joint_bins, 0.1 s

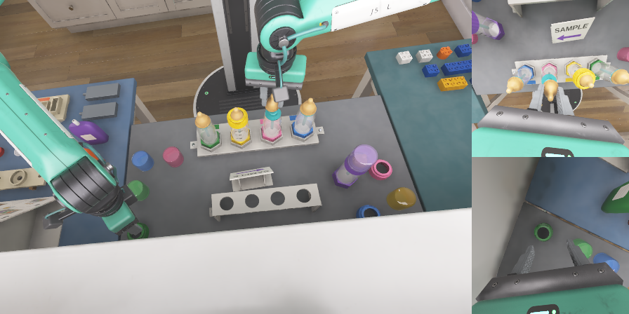R joints 69 42 -91 79 -112 73 -82, 663 -324 86, 8 -13 -99, -82 -57 1, 68. L joints 82 27 -102 115 75 -78 76, 452 48 181, 1 -1 -100, -26 -97 1, 26. Torso joints 686. Base. Camera 792 -22 672, -39 -5 -92, 9 99 -9

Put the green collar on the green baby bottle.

128 126 128 122 129 124 115 157 128 128 128 128 128 128 128 59 128 128 128 128
